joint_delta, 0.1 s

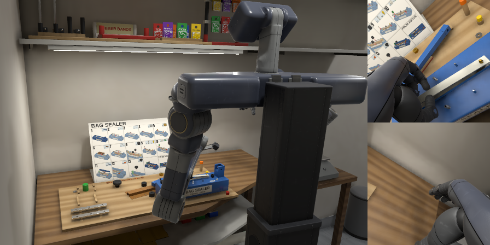R joints 47 82 -54 96 59 -97 35, 542 -241 362, 0 0 -100, 100 0 0, 96, tips 15 -12 123, 21 106 124, 4 106 125, -13 107 122, -28 104 102. L joints 34 12 -67 110 -13 -87 39, 440 92 87, 0 2 -100, -99 -12 0, 3, tips 18 -34 106, 18 -59 108, 6 -45 63, -10 -42 56, -22 -42 51. Torso joints 646. Base. Camera -736 491 657, 92 -30 -25, -30 -95 3

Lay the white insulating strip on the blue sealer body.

L502496499499497504499497t500490495i502510495m500501501r500500500l501501500 B500500500
